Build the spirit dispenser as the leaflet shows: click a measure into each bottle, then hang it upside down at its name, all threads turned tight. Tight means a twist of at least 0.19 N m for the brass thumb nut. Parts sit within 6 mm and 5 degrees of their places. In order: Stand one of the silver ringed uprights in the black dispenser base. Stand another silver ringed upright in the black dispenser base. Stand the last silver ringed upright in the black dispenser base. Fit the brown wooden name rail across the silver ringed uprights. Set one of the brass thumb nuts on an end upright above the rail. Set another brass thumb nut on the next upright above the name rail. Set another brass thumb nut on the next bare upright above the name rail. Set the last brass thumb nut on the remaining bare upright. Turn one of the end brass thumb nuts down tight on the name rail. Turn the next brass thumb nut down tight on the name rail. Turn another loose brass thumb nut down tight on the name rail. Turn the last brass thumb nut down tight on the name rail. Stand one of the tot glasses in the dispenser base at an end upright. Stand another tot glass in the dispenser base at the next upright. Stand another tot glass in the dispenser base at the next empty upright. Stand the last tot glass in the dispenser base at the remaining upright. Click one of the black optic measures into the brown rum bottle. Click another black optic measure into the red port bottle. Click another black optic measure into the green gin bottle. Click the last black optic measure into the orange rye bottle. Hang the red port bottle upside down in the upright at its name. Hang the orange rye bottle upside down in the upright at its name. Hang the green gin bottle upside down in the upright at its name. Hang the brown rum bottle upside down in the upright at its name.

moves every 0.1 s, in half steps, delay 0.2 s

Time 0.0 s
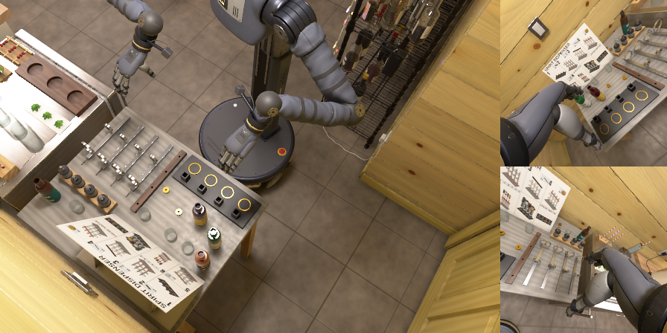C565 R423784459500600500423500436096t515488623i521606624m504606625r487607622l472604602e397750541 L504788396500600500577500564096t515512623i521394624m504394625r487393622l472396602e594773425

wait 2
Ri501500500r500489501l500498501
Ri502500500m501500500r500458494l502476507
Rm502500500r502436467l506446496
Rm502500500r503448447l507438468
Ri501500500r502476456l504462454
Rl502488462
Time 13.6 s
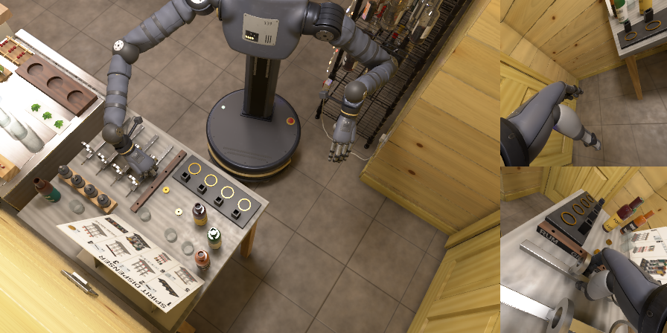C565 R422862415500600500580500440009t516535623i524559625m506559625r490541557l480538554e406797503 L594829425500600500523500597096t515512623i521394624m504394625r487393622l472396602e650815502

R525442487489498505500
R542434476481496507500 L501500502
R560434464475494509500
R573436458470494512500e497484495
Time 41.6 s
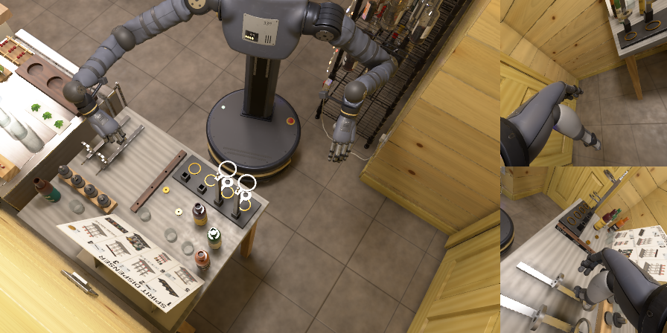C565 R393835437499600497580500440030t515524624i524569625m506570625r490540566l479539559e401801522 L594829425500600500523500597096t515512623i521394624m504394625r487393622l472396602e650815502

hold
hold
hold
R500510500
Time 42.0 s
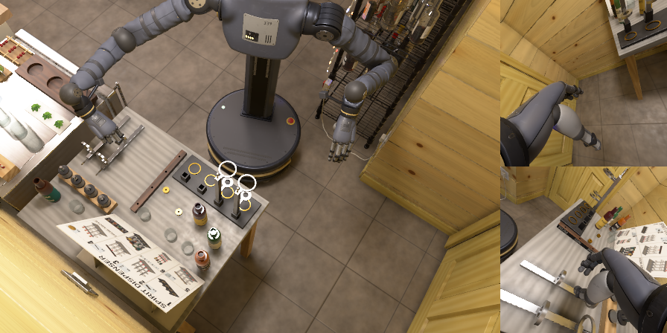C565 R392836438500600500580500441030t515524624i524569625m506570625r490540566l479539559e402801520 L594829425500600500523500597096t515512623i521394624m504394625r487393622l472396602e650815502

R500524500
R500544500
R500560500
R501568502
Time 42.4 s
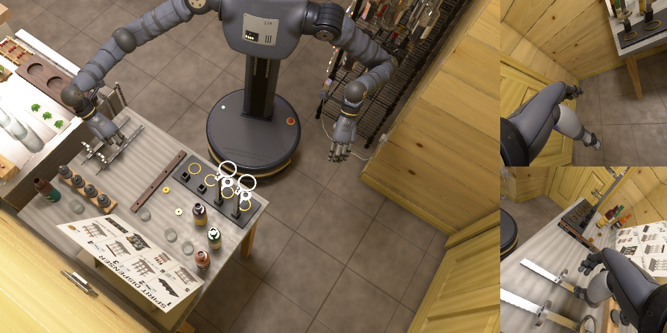C565 R392840437499600500580500441030t515524624i524569625m506570625r490540566l479539559e402802520 L594829425500600500523500597096t515512623i521394624m504394625r487393622l472396602e650815502

R501570502
R500560500500500500500
R500550500
R500532500
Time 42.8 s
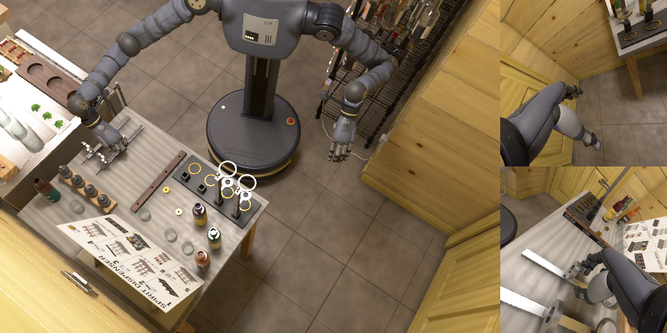C565 R392855438500600500580500441030t515524624i524569625m506570625r490540566l479539559e405806519 L594829425500600500523500597096t515512623i521394624m504394625r487393622l472396602e650815502

R502518499
R500508500
hold
hold
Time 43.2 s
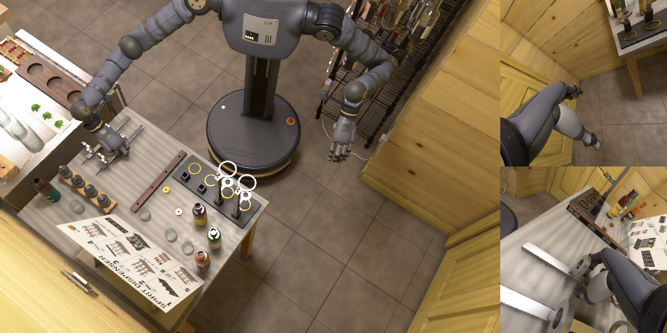C565 R393862438500600500581500441030t515524624i524569625m506570625r490540566l479539559e406809518 L594829425500600500523500597096t515512623i521394624m504394625r487393622l472396602e650815502

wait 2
Rt500504500i500496500m500495500
R500498500
Rt500504500i500496500m500495500
Rt500503500i500496500m500495500
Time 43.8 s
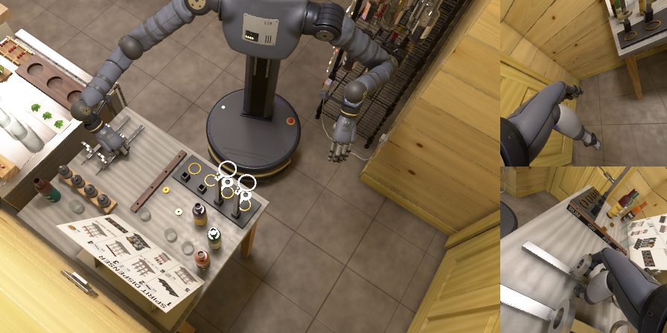C565 R392862438500600500580500441026t515526624i524567625m506567625r490540566l479539559e407809518 L594829425500600500523500597096t515512623i521394624m504394625r487393622l472396602e650815502

Rt500503500i500496500m500495500
Rt500503500i500496500m500495500
Rt500503500i500496500m500495500
Rt500504500i500496500m500500499
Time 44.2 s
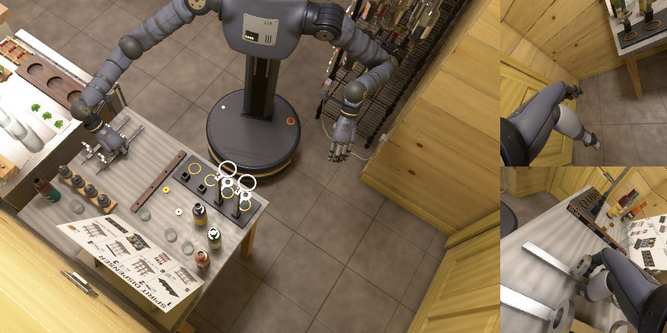C565 R392861438500600500580500441017t515530624i524562625m506561625r490540566l479539559e406809518 L594829425500600500523500597096t515512623i521394624m504394625r487393622l472396602e650815502

Rt500499500i500495500m500501499
Rt500510498i499496499m500494498
Rt503532486i497485493m499483492r500501498l500501498
Rt507549470i495476487m498475486r500500497l500500497
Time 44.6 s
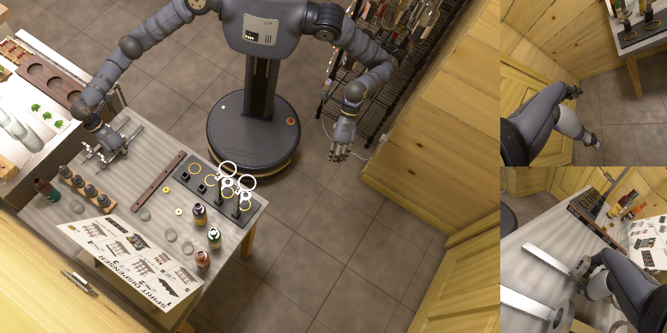C565 R392861438500600500580500441014t515530625i524559626m506560625r490540566l479539559e406809518 L594829425500600500523500597096t515512623i521394624m504394625r487393622l472396602e650815502

Rt509553463i495473485m497473483l501500497
Rt509552463i494472485m497472483r500500497l501501497
Rr500500497l501501497
Rm497472482
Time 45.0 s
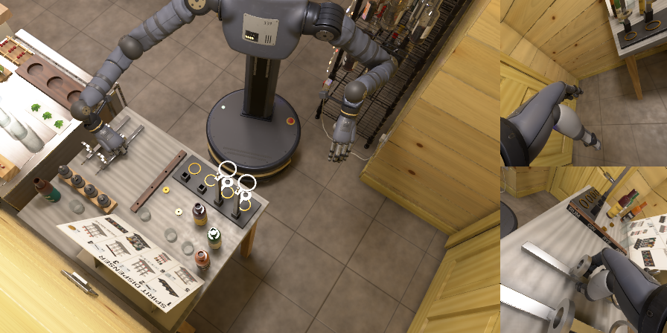C565 R392861438500600500580500441009t515534624i523558625m507558625r490540563l479539557e406809518 L594829425500600500523500597096t515512623i521394624m504394625r487393622l472396602e650815502

Rr500500497l500500498
hold
Rm497471481r500501497l500500498
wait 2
Rr499501499l500501499
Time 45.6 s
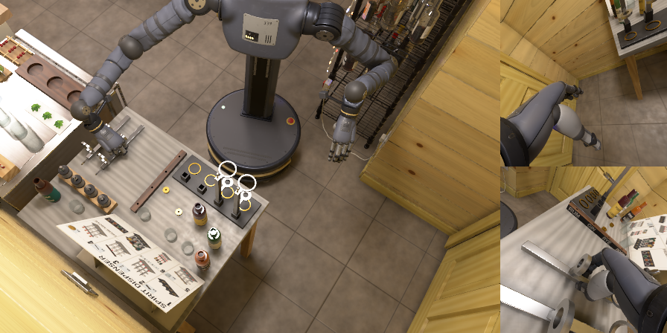C565 R392861438500600500580500441009t516534624i524558625m507558625r491540558l479540552e406809518 L594829425500600500523500597096t515512623i521394624m504394625r487393622l472396602e650815502

hold
hold
Rr500501499l502497503
hold
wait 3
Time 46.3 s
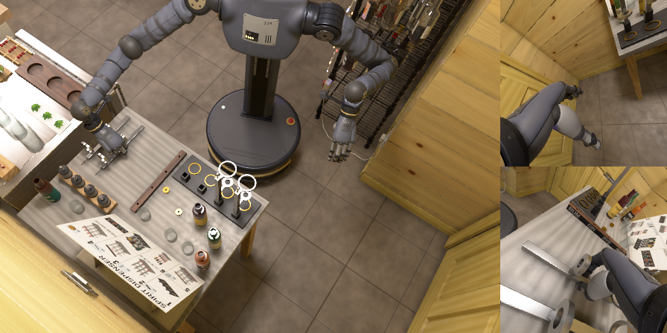C565 R392861438500600500580500441009t516534624i524558625m507558625r490542556l480538554e406809518 L594829425500600500523500597096t515512623i521394624m504394625r487393622l472396602e650815502

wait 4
R500492500
R502480499
R511460495496502505500
R526444488492504510500
R547438477490508518500
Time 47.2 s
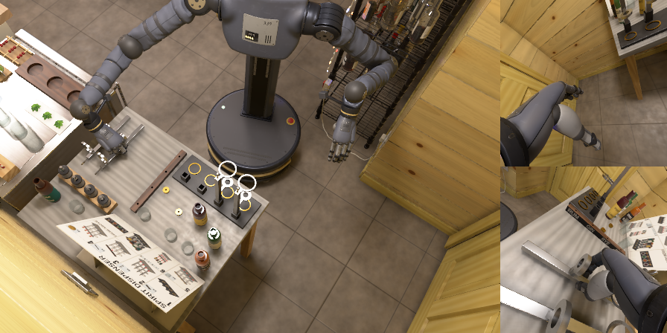C565 R393859437499600500580500440009t516534624i524558625m507558625r490542556l480538554e406809519 L594829425500600500523500597096t515512623i521394624m504394625r487393622l472396602e650815502

R567438467486510523500
R584446461486512526500
R589452457484512527500
R591456456481510526500
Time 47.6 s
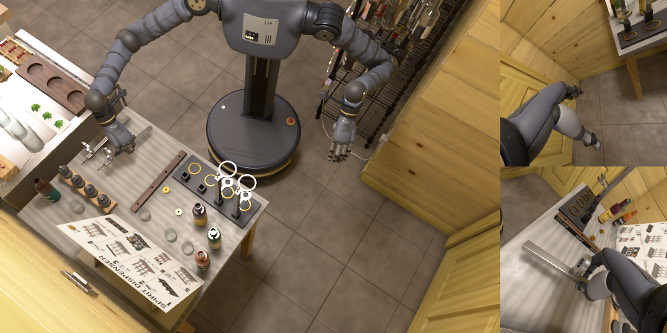C565 R404846431484598491576507435009t516534624i524558625m507558625r490542556l480538554e404808525 L594829425500600500523500597096t515512623i521394624m504394625r487393622l472396602e650815502

R590456459478508526500
R590454459475506523500
R588454460470504524500
R587456461467502526500
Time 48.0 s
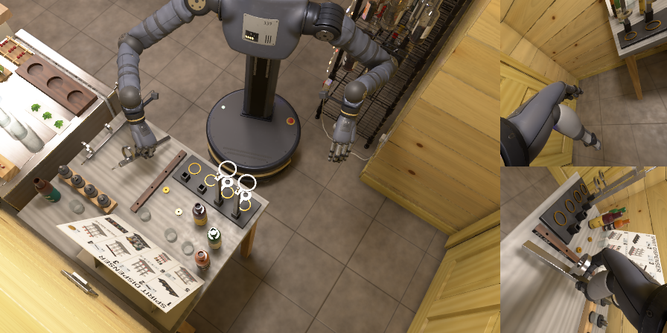C565 R423836421463591479569512428009t516534624i524558625m507558625r490542556l480538554e406810521 L594829425500600500523500597096t515512623i521394624m504394625r487393622l472396602e650815502

R584454461463500524500
R583454459460496523500
R582456457456494523500
R580460454451492524500
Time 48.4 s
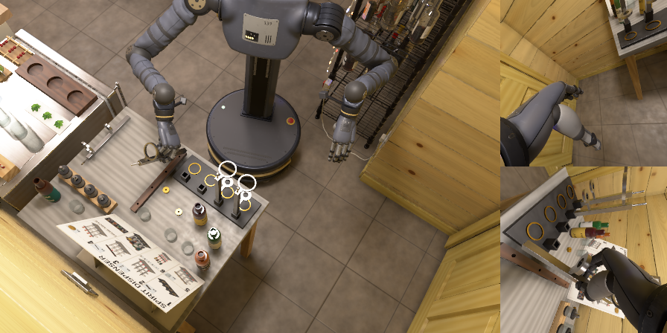C565 R442825411448574458566504425009t516534624i524558625m507558625r490542556l480538554e413815513 L594829425500600500523500597096t515512623i521394624m504394625r487393622l472396602e650815502

R577466453450490525500
R571478455450490525500
R561494459452490526500
R543508470463492521500
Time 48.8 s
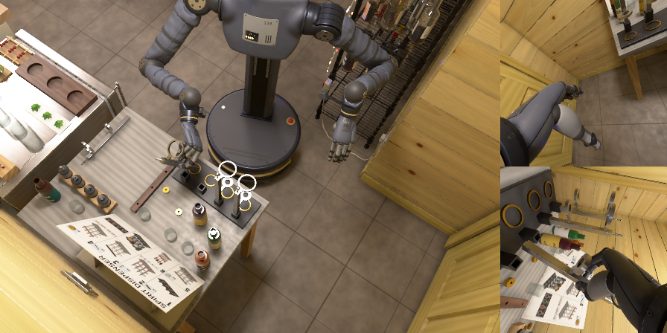C565 R459816400440543432572490431009t516534624i524558625m507558625r490542556l480538554e424824507 L594829425500600500523500597096t515512623i521394624m504394625r487393622l472396602e650815502

R523512483475494513500
R510510494487498506500
R502504499497500502500
hold
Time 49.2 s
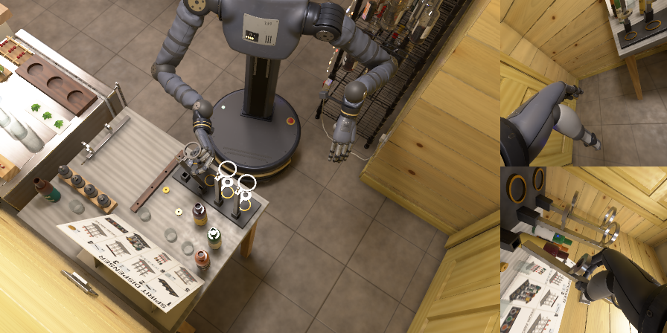C565 R468816394440517422577484438009t516534624i524558625m507558625r490542556l480538554e434832509 L594829425500600500523500597096t515512623i521394624m504394625r487393622l472396602e650815502

hold
hold
hold
R498498501500496500500
R497498502499492503500
